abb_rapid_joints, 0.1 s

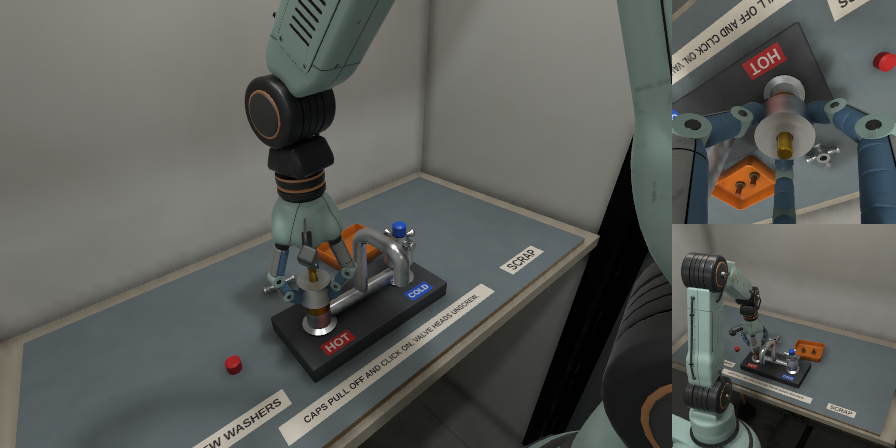R joints -11 7 126 -2 39 -17, 351 72 122, 0 0 -100, 86 51 0, 42, tips 0 -28 146, 26 15 146, -25 15 146. Torso joints 279. Base. Camera -1 254 456, 72 -47 -51, -58 -81 -8
MoveAbsJ [-11.3,7.3,125.8,-2.3,39.1,-17.4], vmax, fine, tool0;
g_MoveTo 42.0;
Set_thumb [0.0,-27.9,146.3];
Set_index [25.7,14.8,146.0];
Set_middle [-25.3,15.1,146.4];
Set_torso [278.7];
Set_base [0.0,0.0,0.0];

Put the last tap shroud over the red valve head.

MoveAbsJ [-11.1,8.0,126.1,-2.3,38.2,-17.5], vmax, fine, tool0;
g_MoveTo 27.0;
Set_thumb [0.0,-6.9,137.3];
Set_index [-1.3,0.8,132.0];
Set_middle [2.7,-0.9,132.4];
